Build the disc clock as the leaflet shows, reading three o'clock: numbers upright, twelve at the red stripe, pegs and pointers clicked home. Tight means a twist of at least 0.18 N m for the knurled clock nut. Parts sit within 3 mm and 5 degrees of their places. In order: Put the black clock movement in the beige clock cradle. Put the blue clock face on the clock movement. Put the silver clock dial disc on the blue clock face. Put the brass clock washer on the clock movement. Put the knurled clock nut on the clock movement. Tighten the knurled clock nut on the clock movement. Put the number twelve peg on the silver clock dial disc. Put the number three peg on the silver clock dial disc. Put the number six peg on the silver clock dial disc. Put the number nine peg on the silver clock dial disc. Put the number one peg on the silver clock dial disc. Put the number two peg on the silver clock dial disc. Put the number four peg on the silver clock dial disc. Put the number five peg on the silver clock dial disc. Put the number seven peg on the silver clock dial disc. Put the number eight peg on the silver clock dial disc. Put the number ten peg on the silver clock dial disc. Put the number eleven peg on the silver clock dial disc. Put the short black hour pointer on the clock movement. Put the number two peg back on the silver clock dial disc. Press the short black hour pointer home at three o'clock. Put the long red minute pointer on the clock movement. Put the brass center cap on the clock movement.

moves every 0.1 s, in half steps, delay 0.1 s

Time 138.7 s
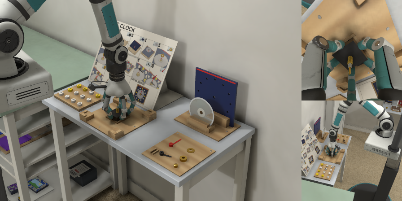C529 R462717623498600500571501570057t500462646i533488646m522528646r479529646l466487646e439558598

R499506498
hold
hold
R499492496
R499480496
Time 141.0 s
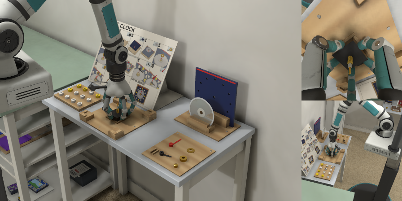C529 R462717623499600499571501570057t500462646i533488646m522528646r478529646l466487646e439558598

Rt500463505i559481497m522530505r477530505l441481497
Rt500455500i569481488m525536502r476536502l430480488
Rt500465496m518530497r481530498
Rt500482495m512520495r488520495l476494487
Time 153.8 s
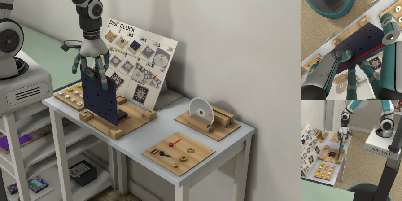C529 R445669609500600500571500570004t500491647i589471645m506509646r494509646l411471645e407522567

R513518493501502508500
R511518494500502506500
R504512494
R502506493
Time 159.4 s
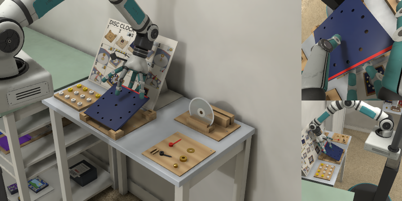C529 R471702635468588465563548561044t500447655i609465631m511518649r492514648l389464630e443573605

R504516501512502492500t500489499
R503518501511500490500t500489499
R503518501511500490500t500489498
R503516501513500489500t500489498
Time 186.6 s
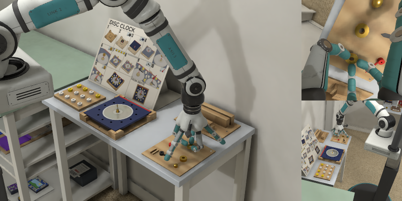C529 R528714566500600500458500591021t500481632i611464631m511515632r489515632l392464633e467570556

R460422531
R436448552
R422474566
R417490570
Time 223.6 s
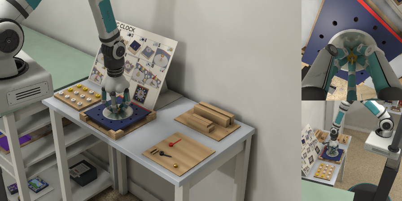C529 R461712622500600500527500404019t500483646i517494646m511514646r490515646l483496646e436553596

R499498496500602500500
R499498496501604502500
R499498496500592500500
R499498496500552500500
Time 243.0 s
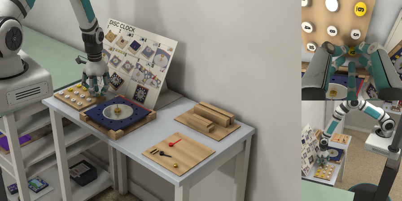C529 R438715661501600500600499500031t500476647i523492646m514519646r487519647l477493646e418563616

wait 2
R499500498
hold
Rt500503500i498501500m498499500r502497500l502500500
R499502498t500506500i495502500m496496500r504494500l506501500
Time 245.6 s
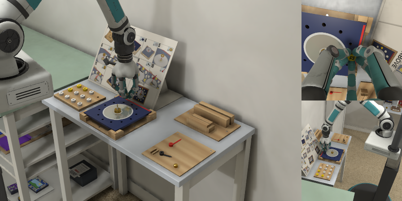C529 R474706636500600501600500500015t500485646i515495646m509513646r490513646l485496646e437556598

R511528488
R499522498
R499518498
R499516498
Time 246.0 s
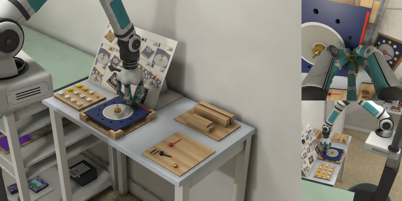C529 R475711635500600500600500500015t500485646i515495646m509513646r490513646l485496646e440560599

R499514498
R499510498
hold
Rm492487491r511488491l514501492
hold
R499504496t500507496i491503495m495492495r507493495l508501496
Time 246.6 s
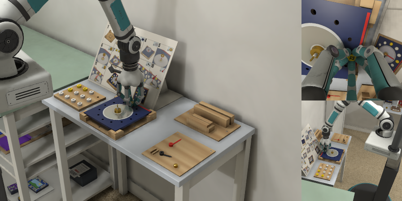C529 R475712635500600500600500500015t500485646i515495646m509513646r491513646l485495646e440561599

R499500496t500501499i498501499m499499499r501499499l501500499
R499498498t500499500i501500500m500501500r499500500l499500500
R499498498r499500500
R497490499500498500500t500499500m500501500r500501500l499500500
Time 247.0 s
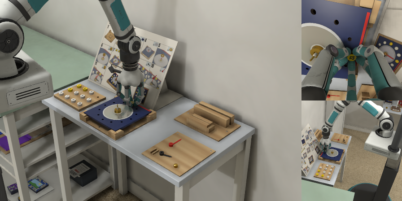C529 R475712635500600500600500500019t500483647i516495646m510514646r489514646l483495646e440560599

R492470503500494500500i501500500r500501500
R476460517500486500500t500497500i503499500m502502500r498503500l497499500
R441474544500474500500r498502500
R413492567500464500500t500497500i503499500
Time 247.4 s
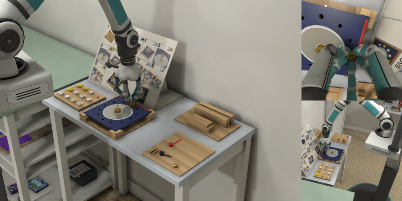C529 R469706640500600500599500511023t500480647i518494646m511516646r488516646l481495646e435556600

R402500577500456500500m501501500r499501500
R403502579500450500500t500499500l499499500
R403502579501446502500
R401502580503446501500
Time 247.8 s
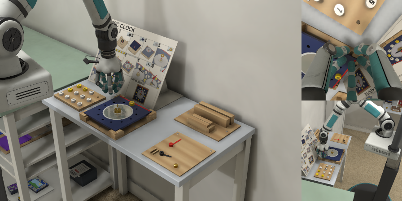C529 R447707658500600500589500546026t500479647i520494646m512517646r487517646l480494646e422558610

R400504578503448501500
R400502578501450502500
R401500580500456500500
R409510573500468500500
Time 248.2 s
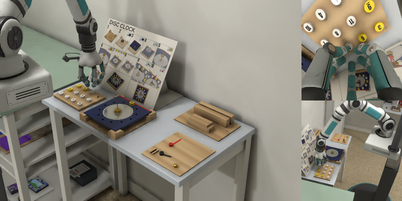C529 R426708676500600500566500575026t500479647i520494646m512517646r487517646l480493646e408562619

R429528557503482501500
R453540536503492501500
R480538516
R494526502
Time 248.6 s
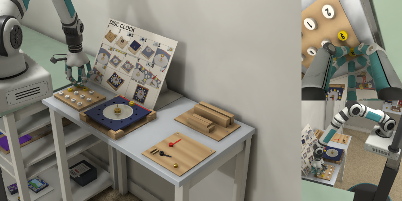C529 R414715685500600500559500581026t500479647i520494646m512517646r487517646l480493646e402571625

R501512496
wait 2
Rt500499500
hold
Rt500502500i498501500m499498500r502498500l502500500
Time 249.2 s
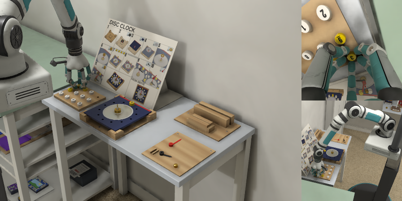C529 R414717685500600500559500581026t500479646i520494646m512517646r487517646l480493646e403572625

R499502498t500504500i496501500m498497500r503497500l504501500
Rr503496500
Rt500504500i496501500m497497500r503496500l504501500
Rt500504500i496501500m497497500r503496500l504501500
Rt500499500i500501500m497496500r500501500l504502500
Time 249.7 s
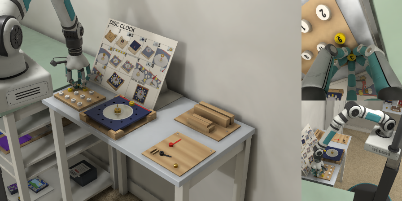C529 R414717685500600500559500581018t500483647i517494647m510514647r490514647l483494646e403572625

R499504496t500503498i495502497m497496497r503496497l504502497
Rt500508495i489504493m494491493r507491493l510504493
R499498496t500512493i484505490m491487490r511486490l515505490
R501478496t500511494
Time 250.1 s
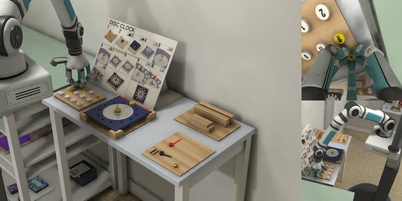C529 R414717685500600500559500581016t500484646i515495646m509513646r490513646l485495646e403572625

R504452492r510487491
R514424478
R531420457
R553442428
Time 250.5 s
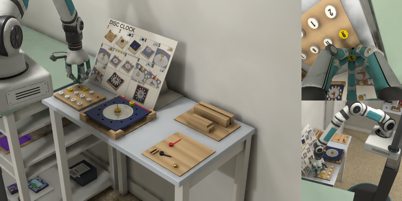C529 R417706682500600501559499581015t500484645i515495646m509513646r491513646l485495645e404560619

R571470407
R577488399
R578494398
R578496398
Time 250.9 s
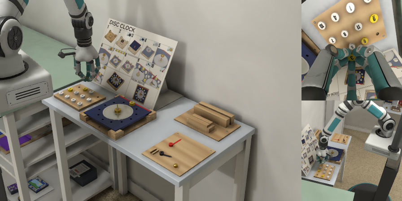C529 R432700662500600501559499581015t500484645i515495646m509513646r491513646l485495645e413551609

R577496399
R576496397
R578498396
R578496398
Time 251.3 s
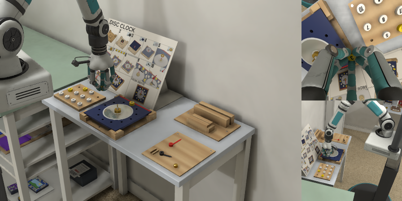C529 R449700640500600501559499581015t500484645i515495646m509513646r491513646l485495645e425546598

R577496399
R577496399
R574506404
R564528416
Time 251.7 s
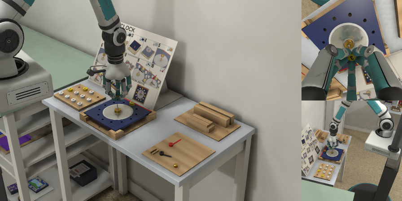C529 R466699619500600501559499581015t500484645i515495646m509513646r491513646l485495645e436545587

R548544437
R525546468
R505538490
R499526498
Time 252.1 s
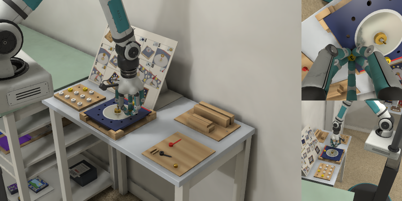C529 R475708608500600501559500581015t500484645i515495646m509513646r491513646l485495645e444552585

R497518499
R499514498
R499518498
hold
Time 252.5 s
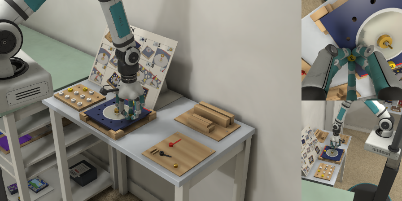C529 R475711608500600501559499581015t500485645i515495645m509513646r491513646l485495645e445554586

hold
hold
hold
R497512497
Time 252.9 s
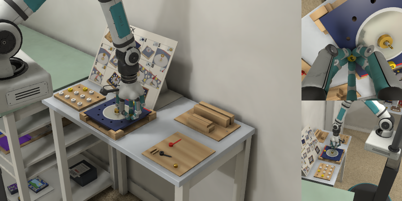C529 R475711608500600500559499581015t500485645i515495645m509513646r491513646l485495645e445554586

R499510496
R499508496
R497506497
R497504499
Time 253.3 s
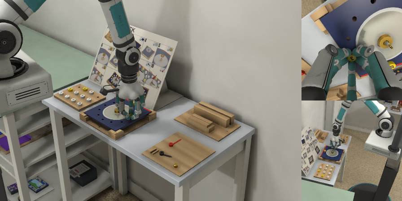C529 R475711608500600500559500581015t500485645i515495645m509513646r491513646l485495645e445553586

R497502499
R497502499
R498500501
R500500500
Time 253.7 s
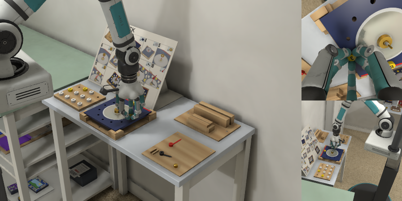C529 R475711608500600500559500581015t500485645i515495645m509513646r491513646l485495645e445553586

R502498499
R503496497
hold
R501500497
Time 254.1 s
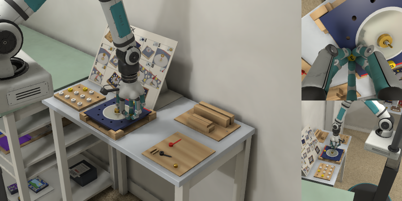C529 R475711608500600500559500581015t500484645i515495645m510513646r491513646l485495645e445553586

R499504498
R499506498
hold
R499504496
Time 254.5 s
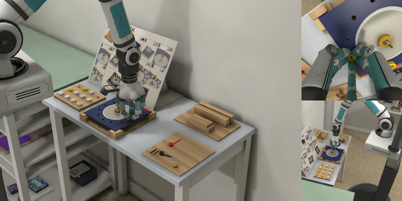C529 R475711608500600500559500581015t500484645i515495645m510513646r491513646l485495645e445554586

hold
R499506496
hold
R499504498
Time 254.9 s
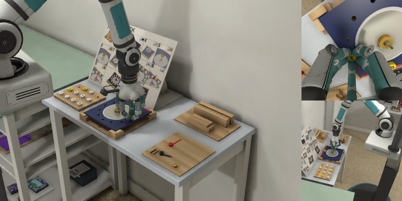C529 R475712608500600500559500581015t500484645i515495645m510513646r491513646l485495645e445554586

hold
R499506496502500499500
R499508496503500497500
R499508496503500497500
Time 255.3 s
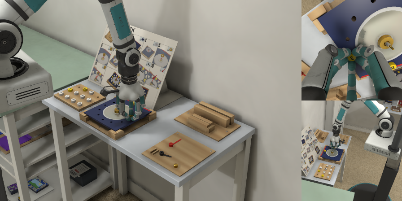C529 R475712608501600502559498581015t500484645i515495645m510513646r491513646l485495645e445554586

R499506498
R499510498504502499500
R499512498
R499514498
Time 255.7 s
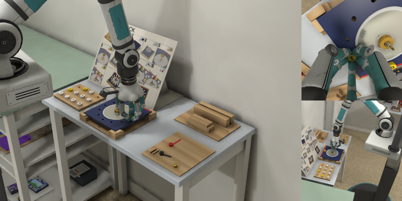C529 R475712608502600503560496580015t500485645i515495645m510513646r491513646l485495645e446554586

R499514498498498501500
R499516498
R497516499498500501500
R497516499498500501500
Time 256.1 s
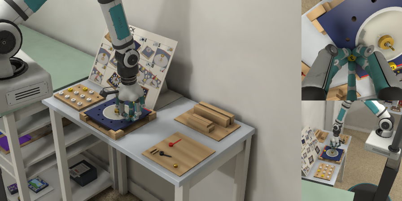C529 R475712608502600502559498581015t500485645i515495645m510513646r491513646l485495645e446554586

hold
R501500497
hold
hold
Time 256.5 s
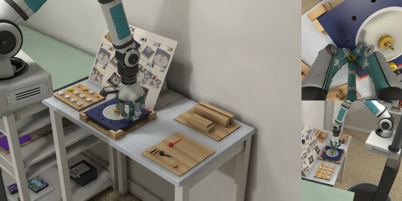C529 R475712608501600501559498581015t500484645i515495645m510513646r491513646l485495645e445554586

R499500498
hold
Rt500506497i491503495m494492495r506492495l509503495
R499498498t500501499i498501499m499499499r501499499l502501499
Rt500499500i501500500m500501500r500501500l499500500
hold
R499490498t500499500i501500500m501500500r500500499
R498470501i501500500m501501500r499500500l499500500
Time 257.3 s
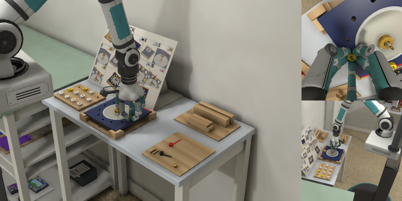C529 R475712608501600501559498581019t500482646i517494646m511514646r490514646l483495646e445554586

R488454513t500499500i501500500r499501500
R464454542t500498500i502499500m501502500r498503500l498499500
R442466571t500497501i503499501l497499501
R428488589m501502501r498502501
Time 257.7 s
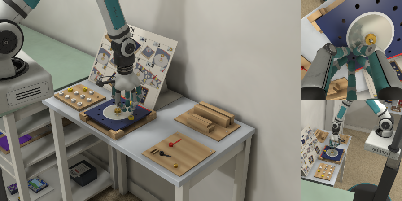C529 R468703617501600501559498581023t500480646i518494646m512515646r489516646l482494646e436547589

R424504597
R424510597
R424508597501500502500i501500500
R422510598t500499500m500501500
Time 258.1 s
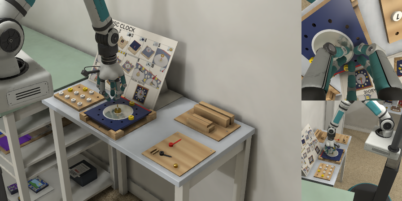C529 R452704639501600501559499581026t500479646i520493646m512517647r487517647l480494646e426550602

R422510598
R424510597
R424508597501500502500
R424508597
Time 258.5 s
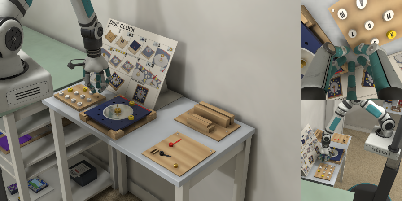C529 R435707661501600500559499581027t500478646i520493646m512517647r487517647l480494646e414556613

R431516588
R447534567
R466544542
R485538518
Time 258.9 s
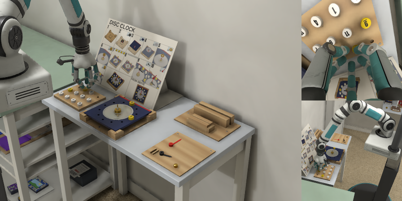C529 R423714676501600500559500581027t500478646i520493646m512517647r487517647l480494646e407566621

R497524503
R501510497
hold
R499500496r500501500
